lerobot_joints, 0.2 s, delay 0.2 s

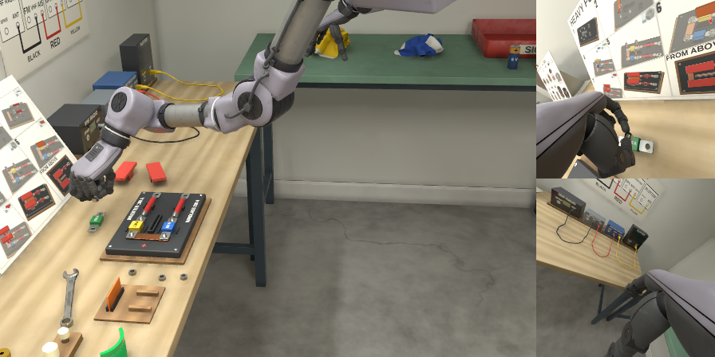R joints -26 60 114 34 -44 31, 406 -474 183, 0 0 -100, 100 0 0, 96, tips 15 -12 123, 26 105 124, 5 106 125, -16 106 122, -40 102 103. L joints 22 -2 56 -40 -67 80, 555 341 50, 0 0 -100, -39 -92 0, 1, tips 16 -34 109, 22 -56 110, 5 -45 63, -12 -43 55, -28 -40 51. Torso joints 638. Base. Camera -400 1150 704, 47 -75 -46, -85 -52 -3
{"right_j1.pos": -26.1, "right_j2.pos": 60.2, "right_j3.pos": 114.3, "right_j4.pos": 34.5, "right_j5.pos": -44.0, "right_j6.pos": 30.9, "right_grip.pos": 100, "right_thumb_x.pos": 15.0, "right_thumb_y.pos": -12.1, "right_thumb_z.pos": 123.1, "right_index_x.pos": 25.9, "right_index_y.pos": 105.4, "right_index_z.pos": 124.4, "right_middle_x.pos": 5.0, "right_middle_y.pos": 106.3, "right_middle_z.pos": 125.3, "right_ring_x.pos": -16.1, "right_ring_y.pos": 106.2, "right_ring_z.pos": 121.7, "right_little_x.pos": -39.7, "right_little_y.pos": 102.0, "right_little_z.pos": 103.2, "left_j1.pos": 22.1, "left_j2.pos": -2.3, "left_j3.pos": 55.5, "left_j4.pos": -39.5, "left_j5.pos": -67.3, "left_j6.pos": 80.2, "left_grip.pos": 1, "left_thumb_x.pos": 15.6, "left_thumb_y.pos": -33.7, "left_thumb_z.pos": 108.7, "left_index_x.pos": 21.6, "left_index_y.pos": -55.7, "left_index_z.pos": 109.9, "left_middle_x.pos": 5.0, "left_middle_y.pos": -44.6, "left_middle_z.pos": 62.9, "left_ring_x.pos": -11.8, "left_ring_y.pos": -43.0, "left_ring_z.pos": 55.4, "left_little_x.pos": -27.7, "left_little_y.pos": -40.0, "left_little_z.pos": 51.0, "t1.pos": 638.4, "forward.pos": 0.0, "left.pos": 0.0, "turn_left.pos": 0.0}

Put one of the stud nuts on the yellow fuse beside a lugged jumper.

{"right_j1.pos": -26.3, "right_j2.pos": 60.3, "right_j3.pos": 114.3, "right_j4.pos": 34.4, "right_j5.pos": -43.7, "right_j6.pos": 31.1, "right_grip.pos": 100, "right_thumb_x.pos": 15.0, "right_thumb_y.pos": -12.0, "right_thumb_z.pos": 123.1, "right_index_x.pos": 25.9, "right_index_y.pos": 105.4, "right_index_z.pos": 124.4, "right_middle_x.pos": 5.0, "right_middle_y.pos": 106.3, "right_middle_z.pos": 125.3, "right_ring_x.pos": -16.1, "right_ring_y.pos": 106.2, "right_ring_z.pos": 121.8, "right_little_x.pos": -39.7, "right_little_y.pos": 102.0, "right_little_z.pos": 103.2, "left_j1.pos": 22.1, "left_j2.pos": -2.4, "left_j3.pos": 55.5, "left_j4.pos": -39.6, "left_j5.pos": -67.3, "left_j6.pos": 80.2, "left_grip.pos": 0, "left_thumb_x.pos": 16.7, "left_thumb_y.pos": -39.5, "left_thumb_z.pos": 106.3, "left_index_x.pos": 21.6, "left_index_y.pos": -50.8, "left_index_z.pos": 107.6, "left_middle_x.pos": 5.0, "left_middle_y.pos": -44.6, "left_middle_z.pos": 62.8, "left_ring_x.pos": -11.6, "left_ring_y.pos": -42.2, "left_ring_z.pos": 56.0, "left_little_x.pos": -27.5, "left_little_y.pos": -40.0, "left_little_z.pos": 50.9, "t1.pos": 638.4, "forward.pos": -5.2, "left.pos": -3.0, "turn_left.pos": 1.2}
